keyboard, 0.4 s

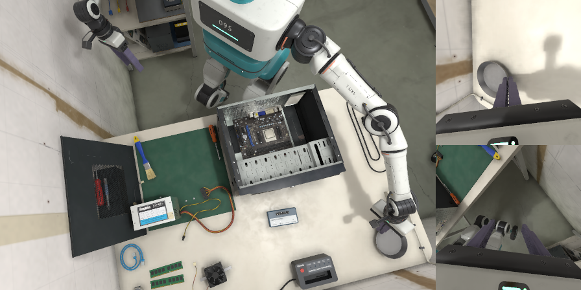R -358 940 557, 28 94 -20, -77 34 54, 76. L 650 1076 -103, 25 89 -37, -51 45 74, 3. Base. Camera 1802, -1 97 22, 100 1 0

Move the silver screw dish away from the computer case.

L> f3 z12
